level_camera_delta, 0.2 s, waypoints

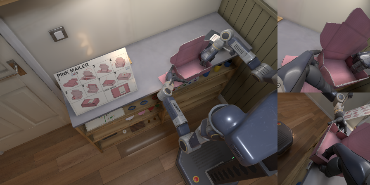R 414 1099 798, 7 100 6, -88 9 -46, 5, tips 16 33 124, 23 54 124, 6 54 123, -10 43 54, -22 42 51. L 230 1092 712, 81 44 39, 46 -6 -88, 90, tips 21 20 120, 25 -129 111, 5 -40 64, -9 -38 59, -19 -37 52. Base. Camera 1961, -4 88 47, 100 4 0

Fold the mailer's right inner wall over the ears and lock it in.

R504514500497501499501t500498500i500501500m501502500r500500501l500500500 L502506500499501498497t501499501i500503502m500500500r500500499l500499502 B500500500
